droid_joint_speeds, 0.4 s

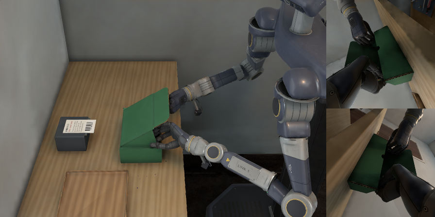R joints 90 33 -121 112 -18 -8 -30, 507 -93 871, 98 -7 -18, 10 98 17, 0, tips 15 31 123, 20 42 122, 5 46 125, -13 50 122, -27 60 108. L joints 92 32 -123 113 -16 -8 -33, 504 97 870, 98 9 -18, -12 98 -17, 0, tips 15 -31 123, 20 -42 122, 5 -45 124, -13 -49 122, -28 -64 108. Torso joints 496. Base. Camera 478 1131 1830, -1 -79 -62, -100 1 0

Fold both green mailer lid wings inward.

[-0.65, 0.51, 0.45, 0.22, 0.59, -0.63, 0.24, 1.00, 0.000, 0.000, 0.000, 0.000, 0.000, 0.000, 0.000, 0.000, 0.000, 0.000, 0.000, 0.000, 0.000, 0.000, 0.000, -0.67, 0.49, 0.49, 0.21, 0.58, -0.60, 0.23, 1.00, 0.000, 0.000, 0.000, 0.000, 0.002, -0.001, 0.000, 0.003, -0.003, -0.001, -0.002, 0.003, 0.000, 0.000, 0.000, 0.000, 0.000, 0.000, 0.000]
